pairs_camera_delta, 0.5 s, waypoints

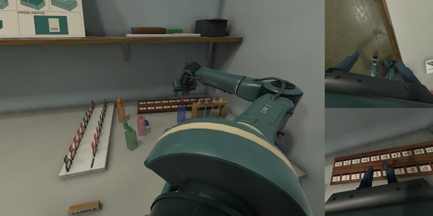R 95 -83 770, -14 33 93, 98 -9 18, 32. L -518 165 32, 0 87 49, 39 -45 80, 110. Base. Head -67 29. Camera 407, 0 -87 -49

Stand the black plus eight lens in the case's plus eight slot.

R: position x=-143 y=+31 z=-130 rotation rx=+0.8 ry=-27.4 rz=-14.6 | L: position x=+0 y=+0 z=+0 | base forward=+0 left=+0 turn_left=+0.0
